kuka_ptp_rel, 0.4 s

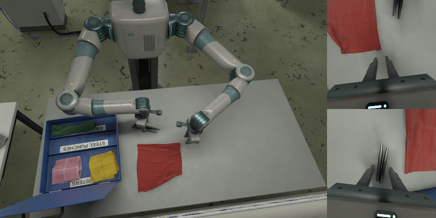R joints 82 21 -92 110 81 -88 18, 521 -23 924, 0 0 -100, 95 -32 0, 55. L joints 84 40 -89 96 88 -84 -37, 639 210 952, 0 -8 -100, -100 5 -1, 29. Torso joints 747. Base. Camera 980 -5 2045, -45 8 -89, 11 99 4

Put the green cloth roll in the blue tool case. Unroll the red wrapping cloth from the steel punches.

R: PTP_REL {A1 -0.60, A2 0.03, A3 -0.39, A4 -0.32, A5 -0.68, A6 0.41, A7 -0.25}
